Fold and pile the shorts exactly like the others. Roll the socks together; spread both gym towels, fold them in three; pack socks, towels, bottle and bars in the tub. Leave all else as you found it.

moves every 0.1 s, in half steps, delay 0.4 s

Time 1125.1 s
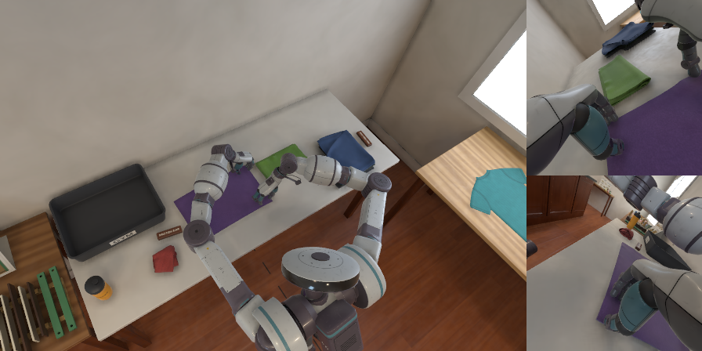C557 R536880458495600497415494447040t522528653i530588655m506589654e668835455 L507880504503600502419503441040t521472653i530412655m506412655e463827381

R494504498t500504500i500494500m500495500e499496502 L494508498t500495500i500506500m500506500
R493506499t500504500i500494500m500495500e496500502 L495508496t500495500i500506500m500506500
R494506498t500505500i500493500m500495500 L495510496t500495500i500506500m500506500
R494504498t500505500i500493500m500495500 L494508498t500495500i500506500m500506500
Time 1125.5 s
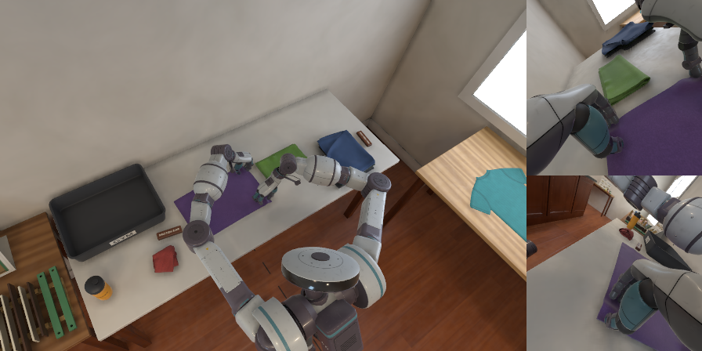C557 R535880457495600497415495447031t521531653i530581655m506583654e668835456 L506880503503600502419503441029t521468653i530419655m506419655e463827380

R494506498t500505500i500493499m500495500 L494508498t500495500i500507500m500506500
R494506498t500505500i500492499m500495500 L495510496t500495500i500507500m500506500
R494504498t500505500m500495500 L495508496t500495500i500507500m500506500
R494504498t500506500i500494500m500495500 L494508498t500495500i500507499m500506500
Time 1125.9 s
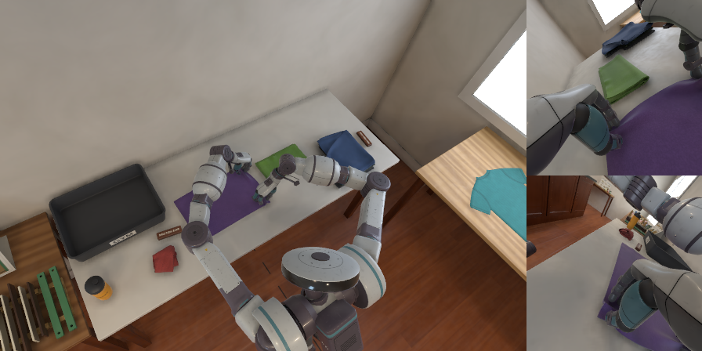C557 R534880457495600497415494447019t521535653i530574655m506576654e667834456 L505880502503600502419503441016t521462653i530426655m506427655e461827379

R496506499t500506500i500494500m500495500 L494510498t500494500i500507499m500506500
R497506500t500507500i500494499m500495500 Lt500493499m500505499
R497506500t500503499m500494500 Lt500493498i500507498
Rm500494500 Lt502482494i499514495m501507496
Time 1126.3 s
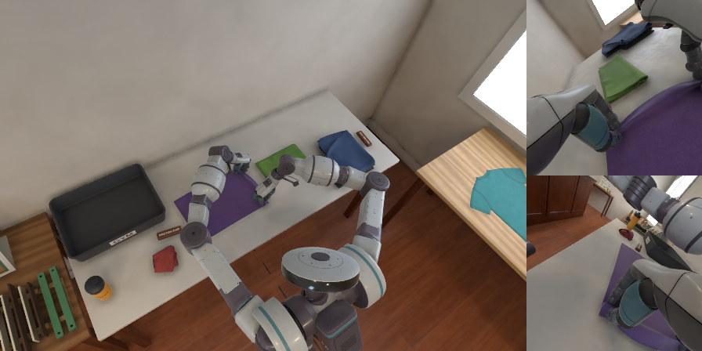C557 R533880456495600497415494447008t521540654i530566655m506570655e666835456 L504880501503600502419503441003t521457654i530433656m506434655e460827379

Rt501511497i500494498m500497498 Lt503473490i499520492m501510495
Rt502522494i499488495m501496496 Lt503470489i499522491m501511495
Rt503531490i498482492m501494495
Rt503532489i498480492m501492496
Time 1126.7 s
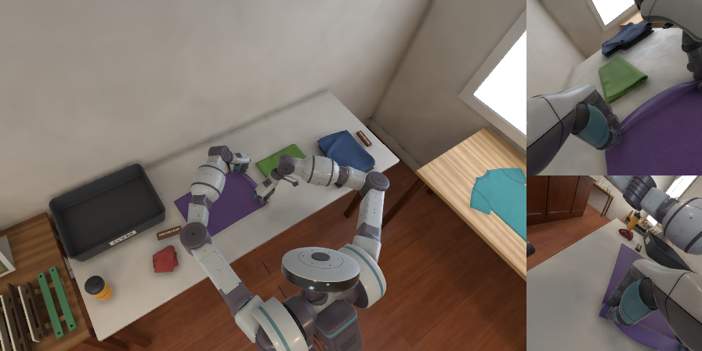C557 R533880456495600497415494447004t521540655i530563655m506565656e666835457 L504880501503600502419504442000t521456654i530434656m505436656e460828378

hold
hold
hold
R499498502 L497502500
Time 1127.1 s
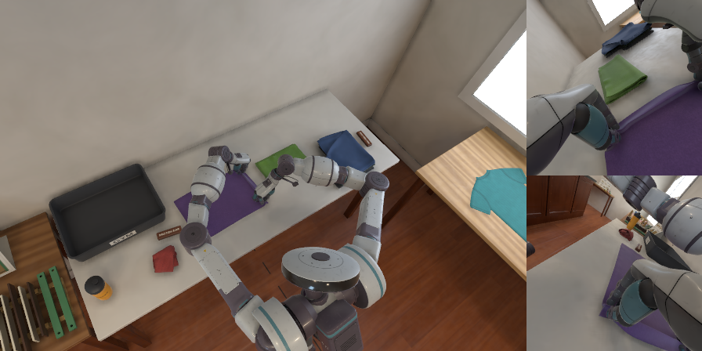C557 R533880456495600497415494447001t521543654i531564655m506565654e666835457 L504880501503600502419503441000t519456654i525434655m505438655e460828378

R499490502 L497492500
R496480499 L494484498
R493474496 L493474496
R488466492 L488466492e489478491
R487466491 L487464491
R490478494 L491476495
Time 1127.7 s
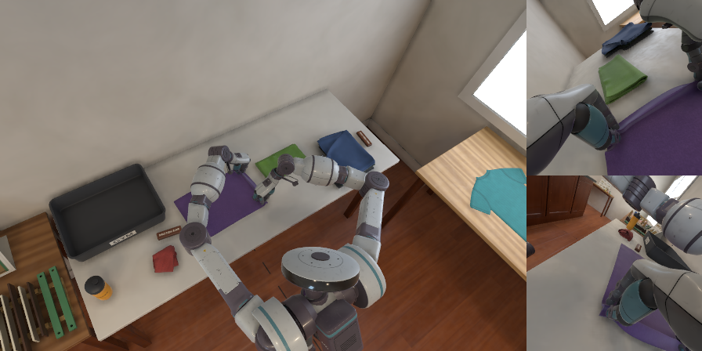C557 R532879456495600497415494447001t522543654i532564655m506565655e666834457 L503879501503600502419503441000t519456654i525434655m505438655e460827378

R497494497 L498494499
hold
hold
hold
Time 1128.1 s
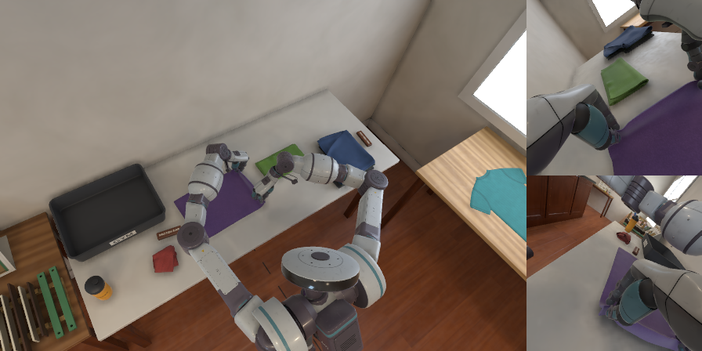C557 R530872454495600497415494447001t522543654i532564655m506565655e663832458 L501873500503600502419503441000t519456654i525434655m505438655e458823377

hold
R498500499 L500500497
R498500499 L500500497
L498500499
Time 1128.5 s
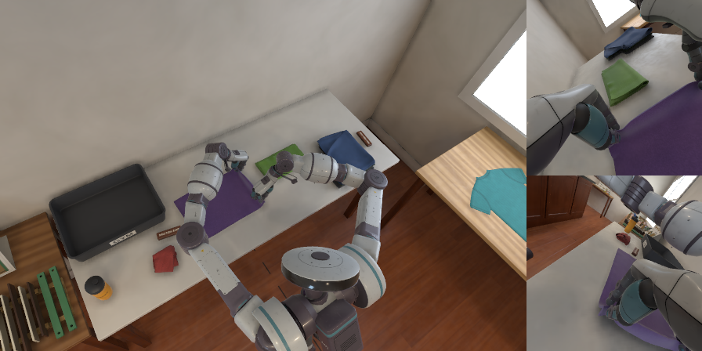C557 R530872454495600497415494447001t522543654i532564655m506565655e663832458 L501872500503600502419503441000t519456654i525434655m505438655e458823377

hold
hold
hold
R494486498503500497500 L494486498504500495500
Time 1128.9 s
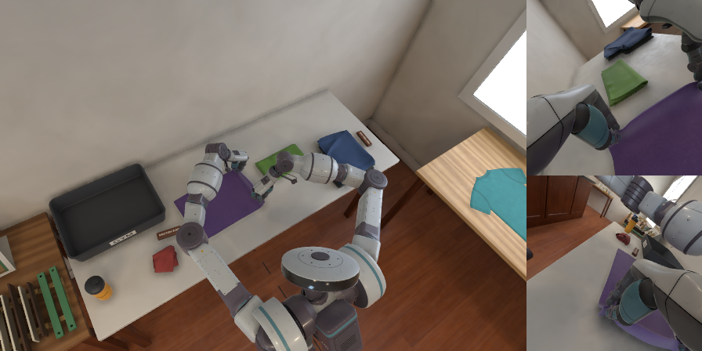C557 R530871454495600497415494447001t522543654i532564655m506565655e663832458 L501872499503600502419503442000t519456654i525434655m505438655e457823376

R488472492504500493500e478476510 L488474492506500492500
R482468487506500490500 L479470487508500491500
R478472486508500488500 L479474485506500490500
R476478485506500490500 L475478484506500490500
R470480482506500490500 L473482482506500490500
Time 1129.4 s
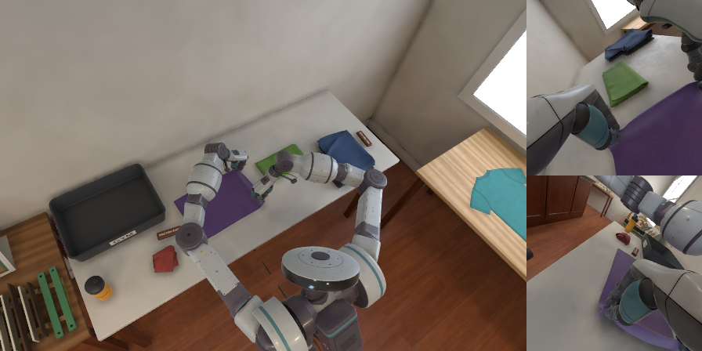C557 R529870454497600498415496447001t522543654i532563655m506565655e662832458 L500870499505600504419506442000t519456654i525434655m505438655e456823376

R469484478506500490500 L467484480506500490500e471510470
R464484477506500490500 L464486477506500490500e470510467
R461488475506500490500 L461488475506500490500e470516464
R460490473506500490500 L460492473506500490500e470518461
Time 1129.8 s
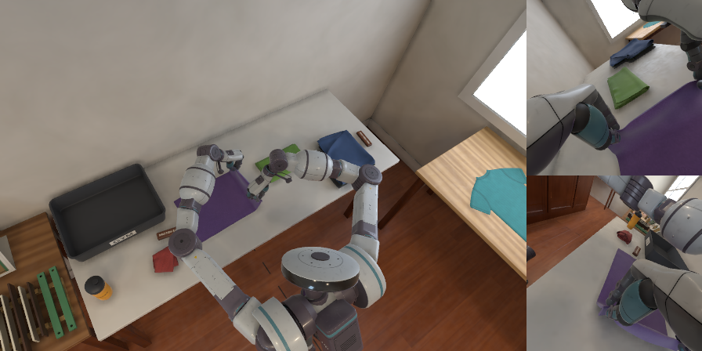C557 R525864451504600503415505447001t522543654i532563655m506565655e654827461 L496864496512599509420515442000t519455654i525434655m505438655e451825370

R458494472506500490500 L457496474506500490500e471518460
R455496472508500491500 L454498474506500490500
R455502469508498491500e432480505 L454504471506500490500m502510494
R455506469506498490500e434480504 L454506471506500490500
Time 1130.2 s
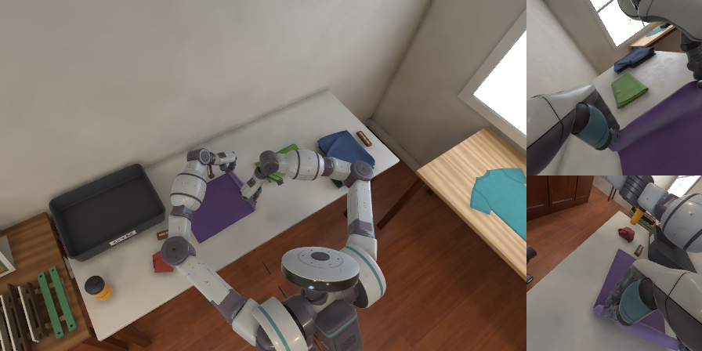C557 R518861446512599507416514448001t522543654i532563655m506565655e643823464 L488861491519597514421523443000t519455654i525434655m505438655e444827363

R454506471506500490500 L454508471506500490500i503523491
R454510471506500490500 L455512472508500491500
R457514471508500491500 L458516472508500491500
R460518473508500491500 L458518472506500490500e486526467
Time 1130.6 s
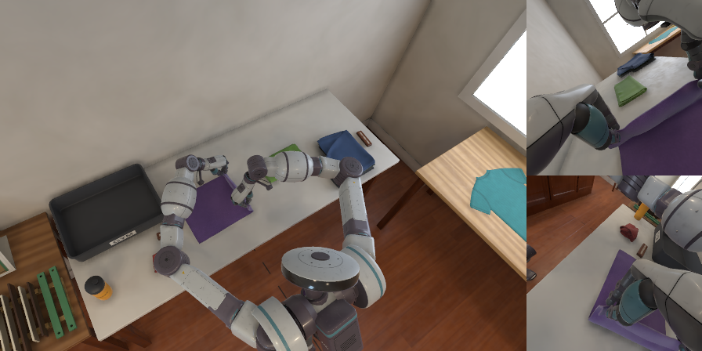C557 R509861440520597512418523448001t522543654i532563655m506564655e629819465 L479861485526595519423532444000t519455654i525434655m506438655e439832355

R462518473505500491500 L461520475506502490500i496518492e489526470
R464520477506500490500 L463522476506500490500e491528471
R469526478506500490500 L467528480506500490500t505471489e494532474
R470526480508500491500 L469526481506500490500
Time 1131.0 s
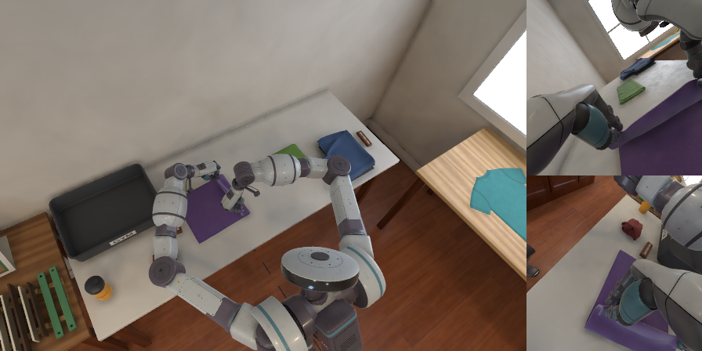C557 R500863434527595517420532450001t522543654i532563655m506564654e615817465 L470863479532592524426540446000t520455654i533439655m506438655e434838346

R475528484508500491500 L475530484506500490500
R479528485506500490500 L479530487508500491500
R482532487506500490500t503531488e459498489 L483534489508500491500
R487534491505500491500e468498491 L487534491505500491500
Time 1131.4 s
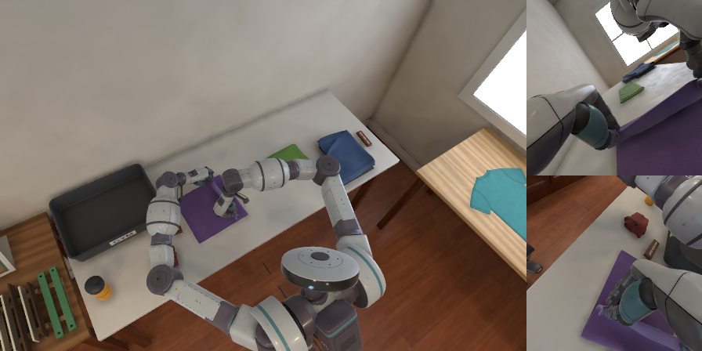C557 R492868429534591521422540452001t522543654i532563655m506564654e602816463 L463868474539588529429548449000t517455654i526437655m506438655e432844340

R494520495504500495500 L493522496502500494500
hold
hold
hold
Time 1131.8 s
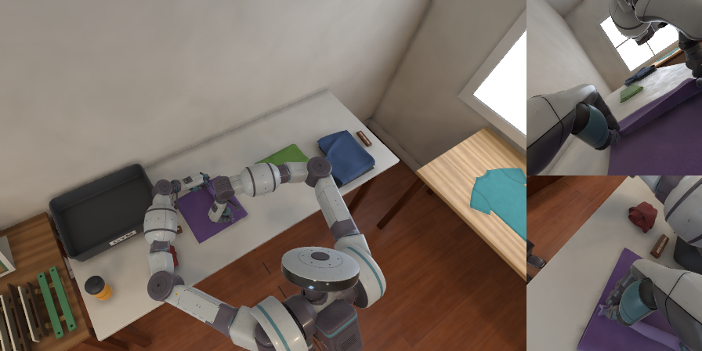C557 R488874427541587525426549454001t522543654i532563655m506564654e592816461 L459874472545583533433556451000t517455653i526437655m506438655e433852336

R498500499
R503494503 L503494503
R513478509 L513478509
R524468515 L525466516
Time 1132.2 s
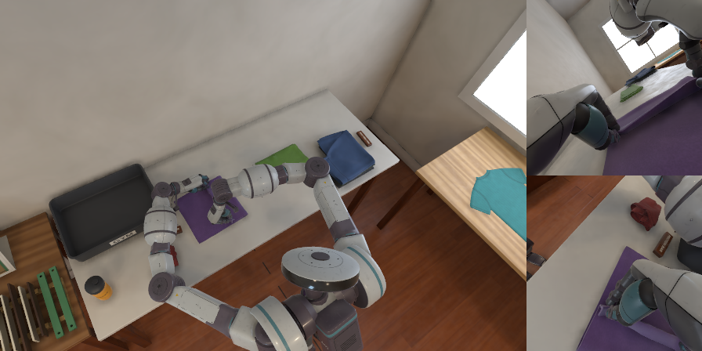C557 R488876426543587526426550455001t522543654i532563655m506564654e589816460 L458876471546582533434557452000t517455653i526437655m506437655e433854335

R531466519 L531466522e503482518
R531478519 L531478522e504486517
R524494512 L525494516e505498512
R513510506 L513510509e506508505
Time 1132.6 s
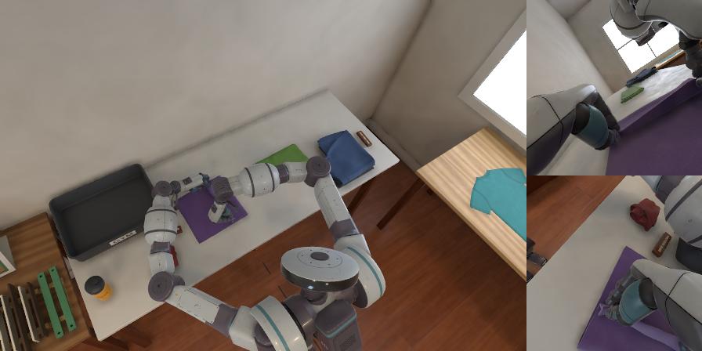C557 R489873427542587526426550454001t522543654i532563655m506564654e591815461 L460874473547582533434557452000t517455653i526437655m506437655e433854336

R500522497 L500522500e504512498
R491526492 L491526495e502512494
R488526490 L488528492e501512493
R491520492 L490520494e500508494
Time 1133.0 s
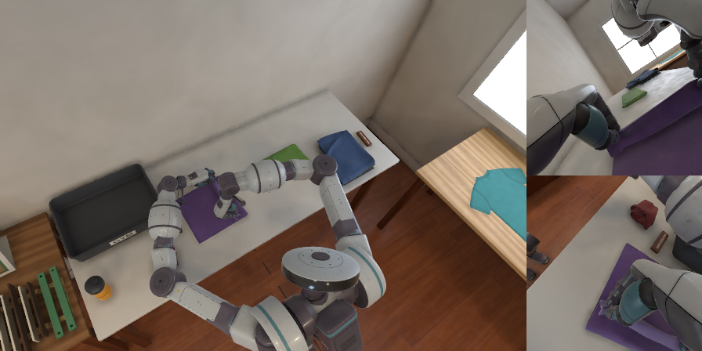C557 R495870431542587526426550455001t522543654i532563655m506564654e597813462 L466870476546582533434557451000t517455653i526437655m506437655e434851339

R495512496 L494510498
hold
hold
R506480505496500505500 L505482504498500506500
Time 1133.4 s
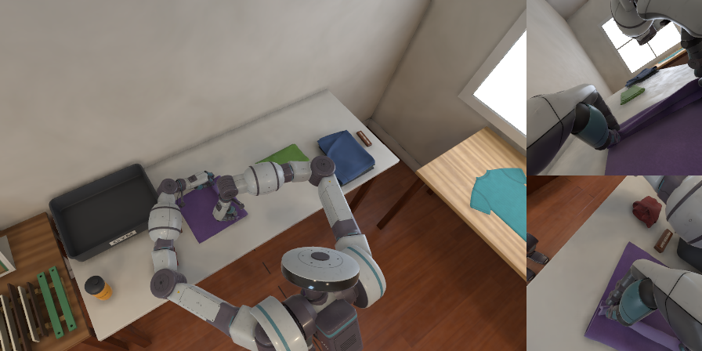C557 R494875429543587526426550454001t522543654i532563655m506564654e596815462 L464875475547582533434557451000t517455653i526437655m506437655e435853338

R513462509494500510500 L511462509492500512500
R525446516493500515500 L523442517489500517500
R534442521489500517500e569490512 L534436521486500520500e499428536
R543442529487500518500 L545438531487500521500e505422544
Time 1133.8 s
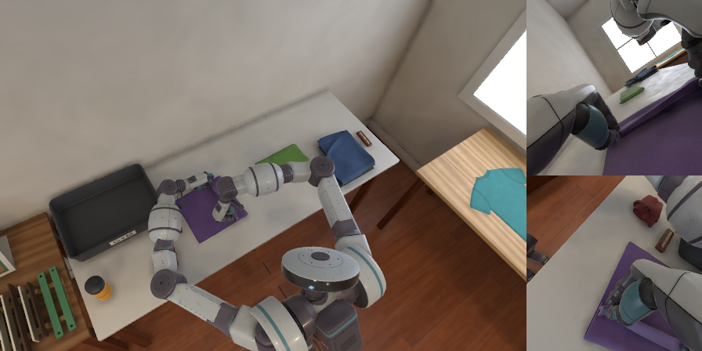C557 R493875429542587526426550454001t522543654i532563655m506564654e595816462 L464876475546582533434557451000t517455653i526437655m506437655e435854338

R554448535489500517500 L553444537487500521500e514426551
R564460542489500517500 L561458542485500521500e526434562
R570472544489502517500 L568470547485500521500e537438568
R572490548487502518500 L572488548487500521500e542446568
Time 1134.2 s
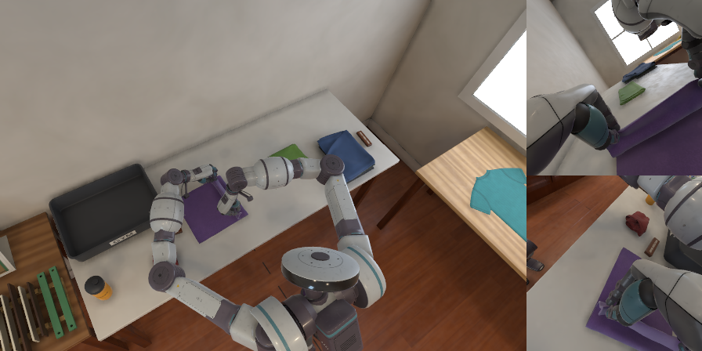C557 R498864433532593520422538451001t522543654i532563655m506564654e606815464 L469865478536590526428544447000t517455654i526437655m506437655e434843343

R573506547489500517500 L572502548487500521500e549456568
R566522543490500515500 L564518545489500519500e550468561
R557530538492500512500 L558528539490500515500e550482556
R543534529494500508500 L542532528494500510500e537492540
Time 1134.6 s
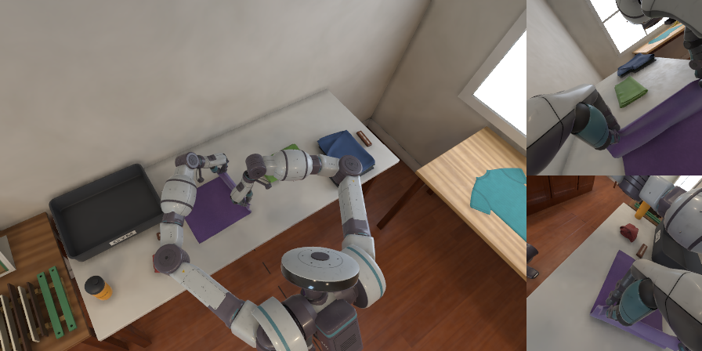C557 R511856441519597512417523449000t522543654i532563655m506564654e627816465 L482857487522596515422527443000t517455654i526437655m506438655e439829356

R528534516496500505500 L527532518496500507500
R507524504 L505520504500500503500
R488508492503500497500 L488510492504500495500
R469496478505500491500 L467496480508500491500
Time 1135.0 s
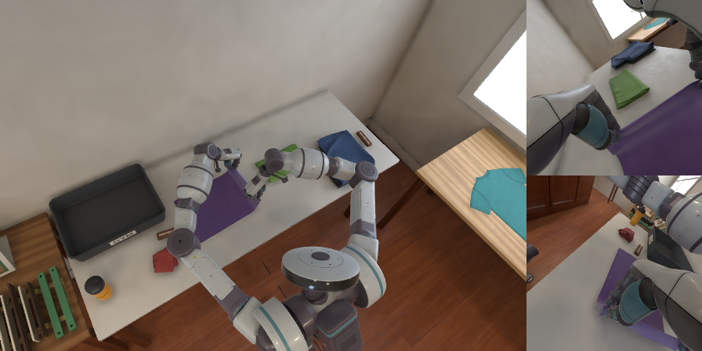C557 R524861450509599506416511447000t522543654i532563655m506564654e648822463 L495862496510599507420512442000t517455654i526437655m506438655e450822369

R454486468508500488500 L452488470510500488500
R442484463509500487500 L442484463510500485500
R439486461509500484500e410470513 L437490460511500483500e453528444
R439498458509500484500e404470510 L436500458513500482500e455534438
